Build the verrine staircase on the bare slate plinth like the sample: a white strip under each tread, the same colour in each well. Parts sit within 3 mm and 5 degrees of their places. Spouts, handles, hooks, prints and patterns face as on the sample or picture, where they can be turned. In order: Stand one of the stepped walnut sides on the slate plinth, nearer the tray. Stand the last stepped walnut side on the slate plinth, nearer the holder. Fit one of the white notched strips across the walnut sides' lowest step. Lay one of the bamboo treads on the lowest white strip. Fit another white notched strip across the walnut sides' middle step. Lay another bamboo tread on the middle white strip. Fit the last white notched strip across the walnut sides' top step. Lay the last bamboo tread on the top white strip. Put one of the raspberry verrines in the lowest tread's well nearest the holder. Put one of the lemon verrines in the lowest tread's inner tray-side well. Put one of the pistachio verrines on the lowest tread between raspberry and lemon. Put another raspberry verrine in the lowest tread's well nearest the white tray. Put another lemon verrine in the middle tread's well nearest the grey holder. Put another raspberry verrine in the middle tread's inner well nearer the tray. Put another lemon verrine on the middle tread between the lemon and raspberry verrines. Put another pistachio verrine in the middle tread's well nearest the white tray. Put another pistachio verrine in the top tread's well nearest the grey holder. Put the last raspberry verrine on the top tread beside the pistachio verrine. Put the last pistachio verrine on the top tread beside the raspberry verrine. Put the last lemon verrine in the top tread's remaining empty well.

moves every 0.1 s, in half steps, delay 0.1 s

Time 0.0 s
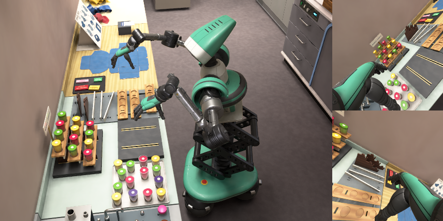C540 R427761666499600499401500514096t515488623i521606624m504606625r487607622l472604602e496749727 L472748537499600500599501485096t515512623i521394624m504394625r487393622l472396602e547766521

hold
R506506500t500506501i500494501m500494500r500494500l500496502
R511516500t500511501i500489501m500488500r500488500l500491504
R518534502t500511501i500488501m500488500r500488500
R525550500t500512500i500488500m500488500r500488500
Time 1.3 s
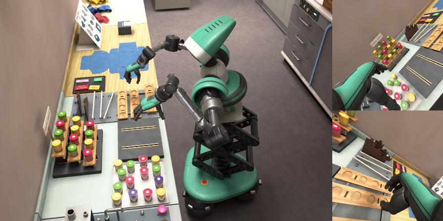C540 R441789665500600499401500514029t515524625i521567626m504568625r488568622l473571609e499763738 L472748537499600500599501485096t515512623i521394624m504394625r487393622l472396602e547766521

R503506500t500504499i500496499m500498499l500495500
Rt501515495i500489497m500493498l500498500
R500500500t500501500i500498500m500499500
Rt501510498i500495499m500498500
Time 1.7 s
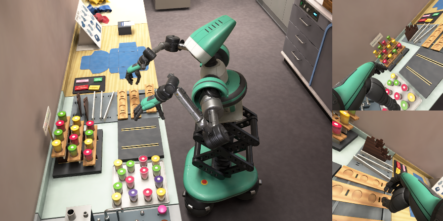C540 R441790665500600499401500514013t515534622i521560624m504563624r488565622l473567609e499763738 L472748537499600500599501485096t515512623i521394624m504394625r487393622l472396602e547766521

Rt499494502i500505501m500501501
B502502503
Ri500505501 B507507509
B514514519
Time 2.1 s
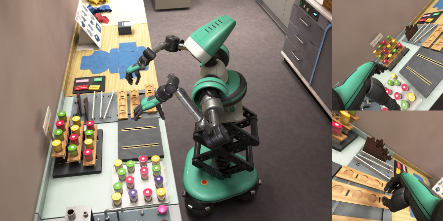C540 R441789665500600499401500514018t515531624i521563625m504564625r488565622l472567609e499763738 L473748537499600500599501485096t515512623i521394624m504394625r487393622l472396602e547766520

B521521528
B527527537
B531532543
L500500497 B534536548
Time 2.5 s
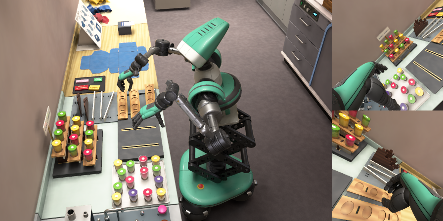C540 R427790640500600499400500503020t515529624i521564625m504564625r488565622l472567609e476763719 L472748516499600500600501496096t515512623i521394624m504394625r487393622l472396602e548766508

B536539551
B537540553
B536539553
B535537550
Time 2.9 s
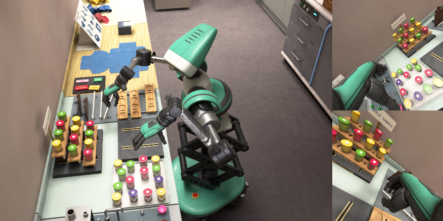C540 R412790602500600499401500488020t515529624i521564625m504564625r488565622l472567609e449763688 L476748487499600500599501512096t515512623i521394624m504394625r487393622l472396602e552766491

B532533545
B528529539
B522523532
B516517523
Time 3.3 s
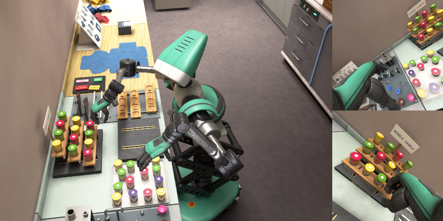C540 R404790572500600500403500476020t515529624i521564625m504564625r488565622l472567609e431763662 L482749465499600500597500523096t515512623i521394624m504394625r487393622l472396602e557766478

B510509513
hold
hold
hold
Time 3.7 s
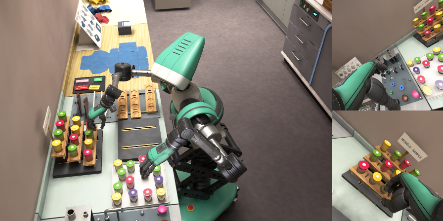C540 R403790566500600499403500474020t515529624i521564625m504564625r488565622l472567609e428763656 L483748461499600500597501525096t515512623i521394624m504394625r487393622l472396602e558766475

hold
hold
hold
hold
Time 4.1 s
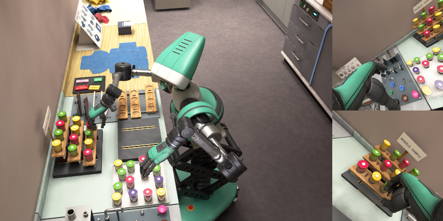C540 R403790566500600499403500474020t515529624i521564625m504564625r488565622l472567609e428763656 L483748461499600500597501525096t515512623i521394624m504394625r487393622l472396602e558766476

hold
R501494501
R500492500
R499492501
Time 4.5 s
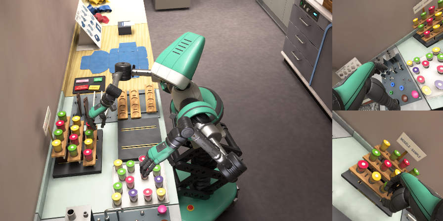C540 R403789566500600499403500474020t515529624i521564625m504564625r488565622l472567609e428763656 L483748461499600500597501525096t515512623i521394624m504394625r487393622l472396602e558766476

R494494508
R481490535500498500500
R464488563500496500500
R451488584500496500500
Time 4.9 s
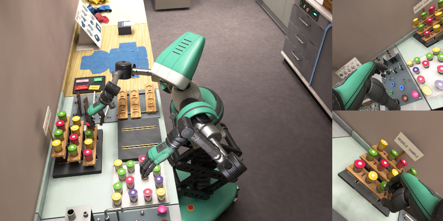C540 R400787573500600499404500472020t515529624i521564625m504564625r488565622l472567609e429763663 L483748461499600500597501525096t515512623i521394624m504394625r487393622l472396602e558766475

R444488597500496500500
R442490598500496500500
R442490598500496500500
R442492598500494500500
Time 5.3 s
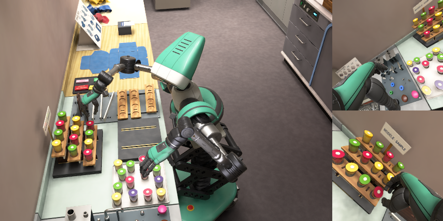C540 R388785594500600499405500470020t515529624i521564625m504564625r488565622l472567609e434764680 L483748461499600500597501525096t515512623i521394624m504394625r487393622l472396602e558766476

R442494598501494501500
R442494598
R442494598500496500500
R442494598500494500500
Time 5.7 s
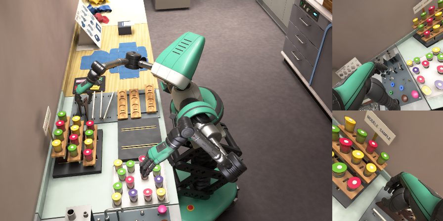C540 R376783615500600499406499466020t515529624i521564625m504564625r488565622l472567609e441765692 L483748461499600500597501525096t515512623i521394624m504394625r487393622l472396602e558766476

R444496597
R444498597501496501500
R444502597501496501500
R444508594500496500500
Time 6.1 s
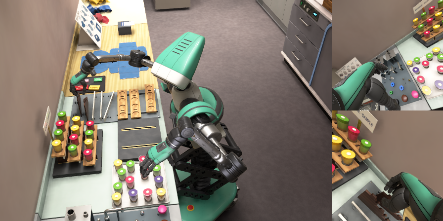C540 R364783636499600500407499463020t515529624i521564625m504564625r488565622l472567609e446766698 L483748461499600500597501525096t515512623i521394624m504394625r487393622l472396602e558766476

R450514586500496500500
R467516560
R481514532501498501500
R493512513
